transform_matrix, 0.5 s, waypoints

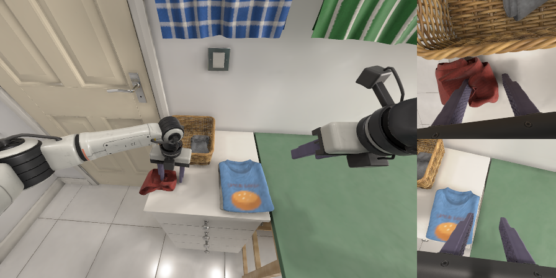R 401 -255 1042, 50 0 -87, 0 -100 0, 51. L 474 147 804, 0 16 -99, -4 -99 -16, 61. Base. Head 0 45. Camera 151 0 1344, 71 0 -71, 0 -100 0
right matrix: 0.866 0.001 0.499 0.401 0.000 -1.000 0.003 -0.255 0.499 -0.003 -0.866 1.042; gripper: 0.051
left matrix: 0.999 -0.036 -0.001 0.474 -0.036 -0.987 0.158 0.147 -0.007 -0.158 -0.987 0.804; gripper: 0.061
base: 0.000 0.000 0.000
head: -0.001 0.783

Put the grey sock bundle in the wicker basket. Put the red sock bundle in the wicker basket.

right matrix: 0.867 0.001 0.499 0.401 0.000 -1.000 0.003 -0.255 0.499 -0.002 -0.867 1.042
left matrix: 0.999 -0.034 0.007 0.474 -0.034 -0.987 0.158 0.152 0.002 -0.159 -0.987 0.802; gripper: 0.026
head: -0.003 0.781
